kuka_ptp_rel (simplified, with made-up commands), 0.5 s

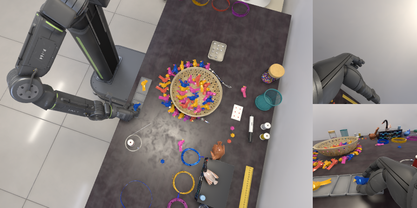R joints -42 61 -15 94 29 19 73, 284 -350 767, 23 68 -70, 95 -33 0, 15, tips 13 20 105, 13 58 106, 5 37 59, -8 35 52, -18 34 48. L joints 52 16 -45 132 5 -68 137, 478 -65 1326, 33 -94 12, -94 -33 4, 81, tips 13 10 103, 18 -89 104, 3 -89 105, -11 -90 102, -24 -88 86. Torso joints 799. Camera 463 -578 1756, -8 27 -96, 95 32 1

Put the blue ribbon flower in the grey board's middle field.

R: PTP_REL {A1 -7.03, A2 1.28, A3 8.28, A4 5.15, A5 3.27, A6 -2.76, A7 -0.84}
R: GRIP(22.2)
R: SET_thumb({thumb_x -0.9, thumb_y -8.1, thumb_z 0.0})
R: SET_index({index_x -1.0, index_y 7.2, index_z 0.0})
R: SET_middle({middle_x 0.0, middle_y 0.6, middle_z 1.9})
R: SET_ring({ring_x 0.0, ring_y -1.1, ring_z 2.0})
R: SET_little({little_x -0.5, little_y 0.0, little_z 1.2})
